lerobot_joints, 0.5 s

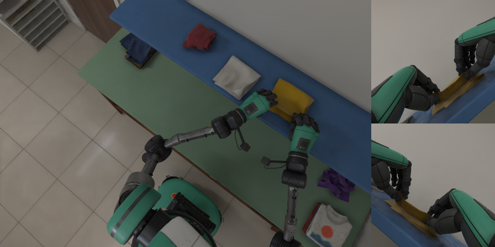R joints 53 25 -31 108 15 -45 30, 633 -56 473, 78 32 -54, 50 20 84, 0, tips 19 40 124, 21 54 126, 4 52 125, -13 50 121, -29 54 110. L joints 51 21 -29 107 13 -45 27, 633 41 474, 79 -32 -53, -49 20 -85, 0, tips 15 -39 125, 22 -52 126, 4 -51 125, -13 -51 122, -28 -54 110. Torso joints 302. Base. Camera 208 121 1219, 21 17 -96, 61 -80 0
{"right_j1.pos": 52.7, "right_j2.pos": 25.2, "right_j3.pos": -30.7, "right_j4.pos": 108.1, "right_j5.pos": 15.3, "right_j6.pos": -44.7, "right_j7.pos": 29.8, "right_grip.pos": 0, "right_thumb_x.pos": 19.3, "right_thumb_y.pos": 39.8, "right_thumb_z.pos": 124.4, "right_index_x.pos": 21.4, "right_index_y.pos": 54.3, "right_index_z.pos": 126.1, "right_middle_x.pos": 3.5, "right_middle_y.pos": 51.5, "right_middle_z.pos": 125.3, "right_ring_x.pos": -12.6, "right_ring_y.pos": 49.7, "right_ring_z.pos": 121.4, "right_little_x.pos": -28.8, "right_little_y.pos": 54.2, "right_little_z.pos": 109.6, "left_j1.pos": 51.3, "left_j2.pos": 20.5, "left_j3.pos": -29.1, "left_j4.pos": 107.5, "left_j5.pos": 13.3, "left_j6.pos": -45.1, "left_j7.pos": 26.5, "left_grip.pos": 0, "left_thumb_x.pos": 14.7, "left_thumb_y.pos": -39.2, "left_thumb_z.pos": 124.6, "left_index_x.pos": 22.1, "left_index_y.pos": -52.2, "left_index_z.pos": 126.2, "left_middle_x.pos": 3.6, "left_middle_y.pos": -50.5, "left_middle_z.pos": 124.9, "left_ring_x.pos": -12.7, "left_ring_y.pos": -51.3, "left_ring_z.pos": 122.0, "left_little_x.pos": -28.4, "left_little_y.pos": -53.6, "left_little_z.pos": 109.8, "t1.pos": 302.4, "forward.pos": 0.0, "left.pos": 0.0, "turn_left.pos": 0.0}

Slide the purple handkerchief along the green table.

{"right_j1.pos": 54.5, "right_j2.pos": 25.6, "right_j3.pos": -30.8, "right_j4.pos": 107.7, "right_j5.pos": 17.7, "right_j6.pos": -46.3, "right_j7.pos": 29.0, "right_grip.pos": 27, "right_thumb_x.pos": 14.6, "right_thumb_y.pos": 26.9, "right_thumb_z.pos": 124.1, "right_index_x.pos": 21.2, "right_index_y.pos": 67.6, "right_index_z.pos": 125.3, "right_middle_x.pos": 4.5, "right_middle_y.pos": 67.5, "right_middle_z.pos": 125.3, "right_ring_x.pos": -12.9, "right_ring_y.pos": 67.0, "right_ring_z.pos": 121.7, "right_little_x.pos": -27.3, "right_little_y.pos": 68.8, "right_little_z.pos": 109.4, "left_j1.pos": 53.1, "left_j2.pos": 20.7, "left_j3.pos": -29.3, "left_j4.pos": 107.2, "left_j5.pos": 15.1, "left_j6.pos": -47.3, "left_j7.pos": 26.0, "left_grip.pos": 26, "left_thumb_x.pos": 14.7, "left_thumb_y.pos": -26.2, "left_thumb_z.pos": 123.6, "left_index_x.pos": 21.2, "left_index_y.pos": -66.4, "left_index_z.pos": 125.5, "left_middle_x.pos": 3.7, "left_middle_y.pos": -66.3, "left_middle_z.pos": 125.0, "left_ring_x.pos": -12.0, "left_ring_y.pos": -67.2, "left_ring_z.pos": 121.3, "left_little_x.pos": -27.9, "left_little_y.pos": -68.9, "left_little_z.pos": 108.7, "t1.pos": 302.5, "forward.pos": -0.1, "left.pos": 0.0, "turn_left.pos": 0.0}
